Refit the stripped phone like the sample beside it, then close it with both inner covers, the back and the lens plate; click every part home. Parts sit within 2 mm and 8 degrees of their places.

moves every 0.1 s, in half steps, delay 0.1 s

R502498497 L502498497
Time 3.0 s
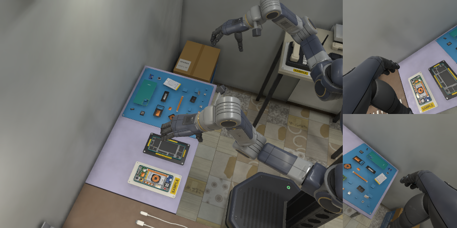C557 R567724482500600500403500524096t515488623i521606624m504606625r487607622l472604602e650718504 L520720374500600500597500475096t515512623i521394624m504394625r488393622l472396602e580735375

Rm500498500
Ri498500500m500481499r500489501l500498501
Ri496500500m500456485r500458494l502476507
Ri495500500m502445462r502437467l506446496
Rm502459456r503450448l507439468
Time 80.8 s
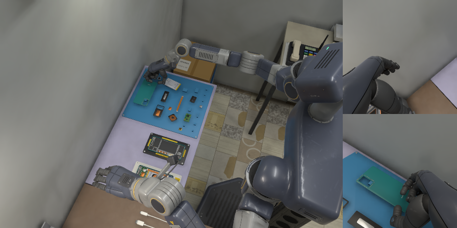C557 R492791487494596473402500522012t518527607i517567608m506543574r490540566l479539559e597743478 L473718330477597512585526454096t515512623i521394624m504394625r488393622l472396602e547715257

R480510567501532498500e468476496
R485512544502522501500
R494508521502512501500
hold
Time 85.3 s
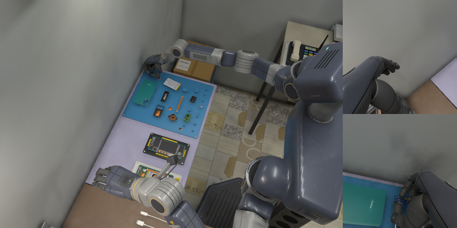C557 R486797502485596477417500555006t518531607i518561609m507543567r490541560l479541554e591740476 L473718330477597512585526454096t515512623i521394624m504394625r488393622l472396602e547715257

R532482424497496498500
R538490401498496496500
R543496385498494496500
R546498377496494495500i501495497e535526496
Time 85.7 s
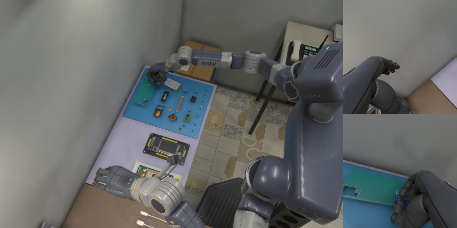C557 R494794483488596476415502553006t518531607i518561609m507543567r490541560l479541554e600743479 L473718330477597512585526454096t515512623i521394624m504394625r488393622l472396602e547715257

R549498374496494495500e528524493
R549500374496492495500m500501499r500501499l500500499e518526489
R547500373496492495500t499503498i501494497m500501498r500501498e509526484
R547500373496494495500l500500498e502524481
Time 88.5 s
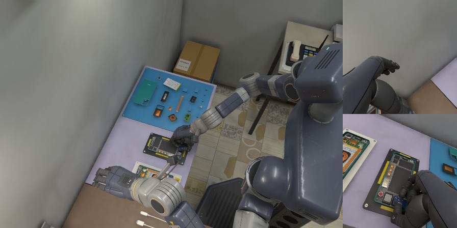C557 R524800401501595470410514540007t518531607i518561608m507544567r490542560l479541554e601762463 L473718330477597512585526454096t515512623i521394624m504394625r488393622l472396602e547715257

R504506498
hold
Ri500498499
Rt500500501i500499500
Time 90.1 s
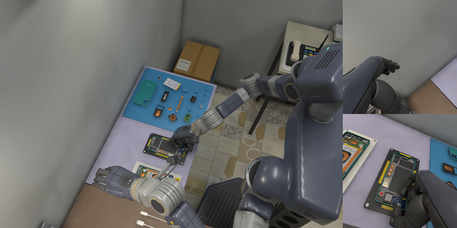C557 R524799401501595469410514540013t518526607i518565608m507544568r490542560l479541554e601762462 L473718330477597512585526454096t515512623i521394624m504394625r488393622l472396602e547715257

R509470572504488511500t500504499i500498500m500500505r500499505l500499504e545478546
R509472602505484514500t500501500i500499500r500500502e572466561
R510482604505484514500t500503499i500497499m500500499r500500499l500500499e581466552
R511498583504486511500t500499500i500499500m500500501r499500500l500500501e569474534
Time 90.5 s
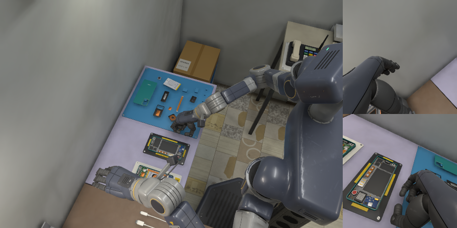C557 R525793419495596473405505532008t518530606i518562607m507543573r490540566l479539559e612758472 L473718330477597512585526454096t515512623i521394624m504394625r488393622l472396602e547715257

R507506550502490507500t500502499i500497499m500500499r500500499l500500499e544484518
R503504520t500501501i500501501m500500502r500500501l500500501e517494508
Rt500502500i500499500m499500500e502498504
Rt500500501i500502501m500500501
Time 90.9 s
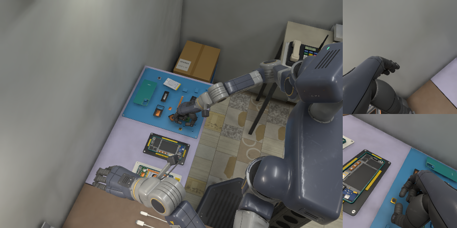C557 R526794428493596473404500527005t518532606i518561607m507543574r490540565l478539559e622754477 L473718330477597512585526454096t515512623i521394624m504394625r488393622l472396602e547715257

hold
hold
R511488476498502496500t500496500i499504500
R519478447497504490500t499488500i498512500
R526482425496504485500t498482505i497520506
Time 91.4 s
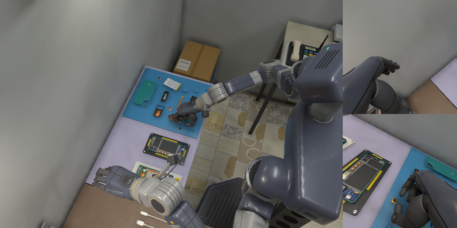C557 R526793427493596473404501527006t517532606i518562608m507543574r490540566l478539559e621754476 L473718330477597512585526454096t515512623i521394624m504394625r488393622l472396602e547715257

R530490413495504484500t498482513i498523517
R527496423495504486500t500483516i499514515e448512476
R521498446497502490500t502489512
R512498474t501495505i500501502
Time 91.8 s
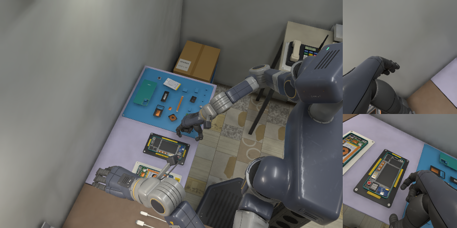C557 R533790408504595470406513530041t516509619i515589623m507543574r490540566l478539559e610758471 L473718330477597512585526454096t515512623i521394624m504394625r488393622l472396602e547715257

Rt499499501i500502501
Rt498499500
R502500501t499499500
R501500498t499499500
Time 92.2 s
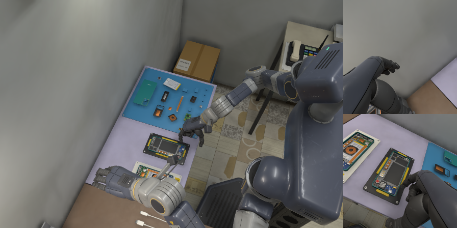C557 R534790405505595469406515530047t516504624i515590625m507543574r490540566l478539559e607758470 L473718330477597512585526454096t515512623i521394624m504394625r488393622l472396602e547715257

R500504493
R497508488
R496512485
R497514488500500500500
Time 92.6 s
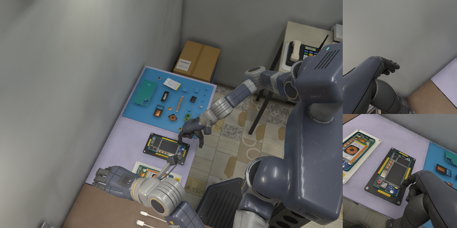C557 R533791403506595469406515530048t515503624i515591625m507543574r490540566l478539559e606759469 L473718330477597512585526454096t515512623i521394624m504394625r488393622l472396602e547715257

R499508492
R502502497
hold
hold
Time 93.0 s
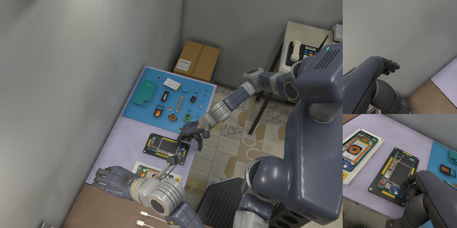C557 R533793401506595469406515530048t515503624i515591625m507543574r490540566l478539559e605760468 L473718330477597512585526454096t515512623i521394624m504394625r488393622l472396602e547715257

R502504501
R500512503
R500510503
R502506501
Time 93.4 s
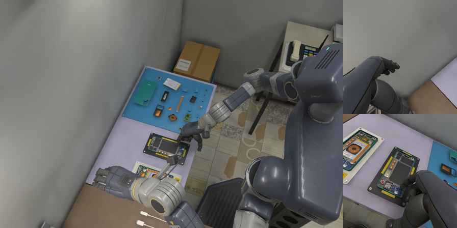C557 R533795401506595469406515530048t515503624i515591625m507543574r490540566l478539559e606760467 L473718330477597512585526454096t515512623i521394624m504394625r488393622l472396602e547715257

hold
hold
R504500501
R507500500
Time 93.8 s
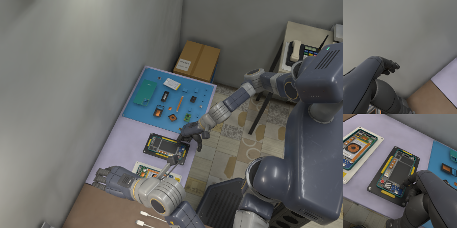C557 R532795401505595469406515530048t515503624i515590625m507543574r490540566l478539559e606760467 L473718330477597512585526454096t515512623i521394624m504394625r488393622l472396602e547715257

hold
hold
R504502501
hold
Ri499499500
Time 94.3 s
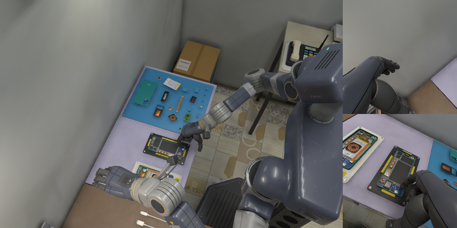C557 R533795402505595469406515530049t515503624i515591625m507543574r490540566l478539559e607760467 L473718330477597512585526454096t515512623i521394624m504394625r488393622l472396602e547715257

Ri499498500
hold
R503500500
hold
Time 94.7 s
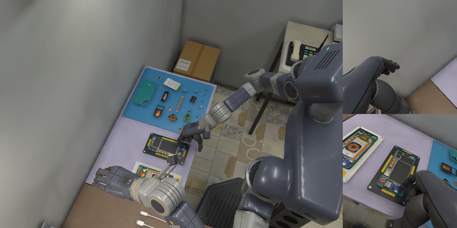C557 R533795402505595469406515530048t515503624i515591625m507543574r490540566l478539559e607760467 L473718330477597512585526454096t515512623i521394624m504394625r488393622l472396602e547715257

hold
R502498501
R500496500
R500490500
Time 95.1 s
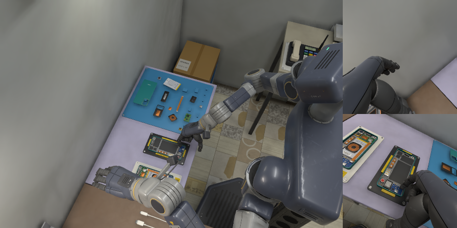C557 R533795401506595469406515530048t515503624i514590625m507543574r490540566l478539559e607760467 L473718330477597512585526454096t515512623i521394624m504394625r488393622l472396602e547715257

R502484501t500501499i500497496
R501486508t501507494i501489482
R498492516500500503500t501512485i501489483
R497496525501500506500t501510484i502491488e514490515
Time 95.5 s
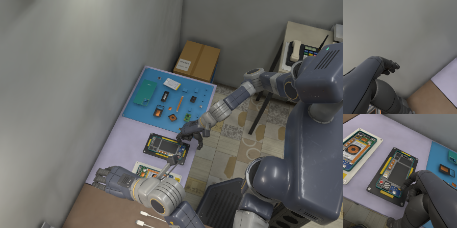C557 R533793403505595469406515530038t516508621i515580614m507543574r490540566l478539559e606760468 L473718330477597512585526454096t515512623i521394624m504394625r488393622l472396602e547715257

R495498531501498506500t501509488i502491497
R495500534501498506500t501510495i502488500
R495500534502498504500t501510499i501488500
R495498534504498505500t501510500i500495500
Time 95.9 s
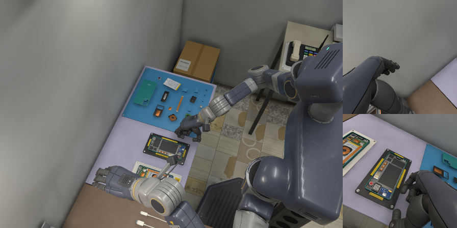C557 R531793409502595470405511529018t517522607i518567608m507543574r490540566l478539559e610758471 L473718330477597512585526454096t515512623i521394624m504394625r488393622l472396602e547715257

R493498532502500507500i500497500
R495500534501500506500t500504500
R495500534501498506500t499495499i500497499
R493498532501498506500t500498498i501495498m500500497r500500498l501500498
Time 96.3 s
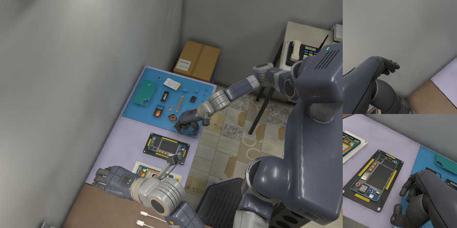C557 R529793417498596472404507528008t517530607i518563608m507543574r490540566l478539559e614757474 L473718330477597512585526454096t515512623i521394624m504394625r488393622l472396602e547715257

R493498532502498507500t500502500i500499500m499500500r500500501l501500500
R495500534502498507500t500503500i500499500r499500500
R496500532501500506500t500501501i499502501m500500502r500500501l500500501e516488512
R495504526501500506500t500500499i500500499
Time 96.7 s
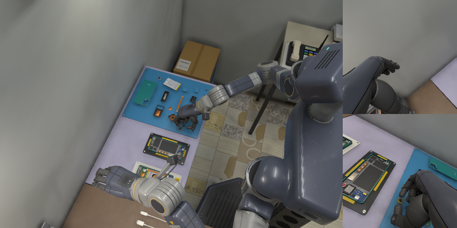C557 R527793424494596473404502527007t517530606i518561607m506543573r490540566l479539559e619755476 L473718330477597512585526454096t515512623i521394624m504394625r488393622l472396602e547715257

R496508519t500502500i500501500
R500504510
hold
R503500500
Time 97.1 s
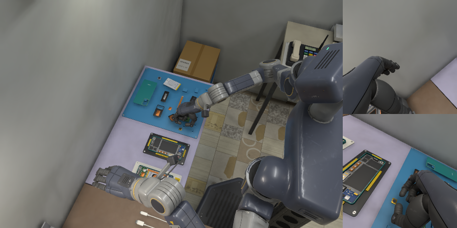C557 R526794427493596473404500527006t517531606i518562607m506543574r490540566l479539559e622754477 L473718330477597512585526454096t515512623i521394624m504394625r488393622l472396602e547715257

hold
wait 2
R493514500
R486530499
R490534500
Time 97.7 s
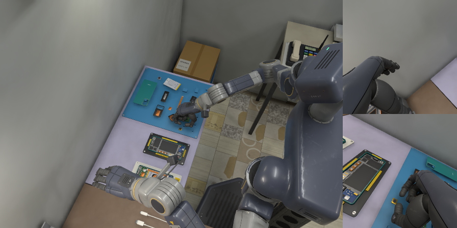C557 R526794427493596473404500527006t517532606i518562607m506543574r490540566l479539559e621754476 L473718330477597512585526454096t515512623i521394624m504394625r488393622l472396602e547715257

R497528500
R503518500
R504510501
R502504501
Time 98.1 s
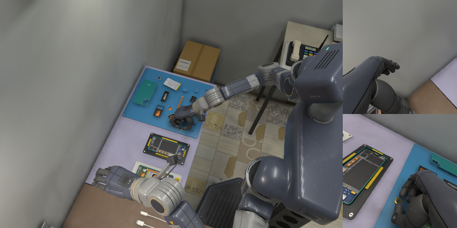C557 R524801427493596473404500527006t517532606i518562607m506543574r490540566l479539559e621757475 L473718330477597512585526454096t515512623i521394624m504394625r488393622l472396602e547715257

hold
hold
R503500500t500504500i500496500
Rt500505500
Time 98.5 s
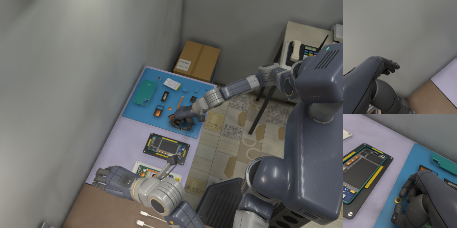C557 R524802427493596473404500527006t517532606i518562607m506543574r490540566l479539559e621757474 L473718330477597512585526454096t515512623i521394624m504394625r488393622l472396602e547715257

Ri500495500
Rt500501500i500498500
Rt500500499i500498499m500500499
Rt501502498i501496498m500500497r500500497l500500497
